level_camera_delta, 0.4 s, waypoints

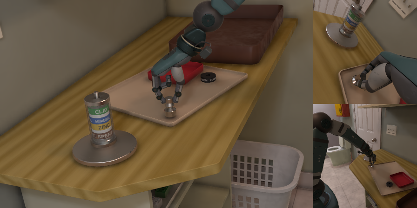R -16 508 1126, 1 100 0, -99 1 11, 8, tips 15 31 124, 15 63 125, 7 45 63. Base. Camera 565, -4 42 91, 100 10 0

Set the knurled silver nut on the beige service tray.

R500502500500500500492t502516495i502486495m500500500 B500500500
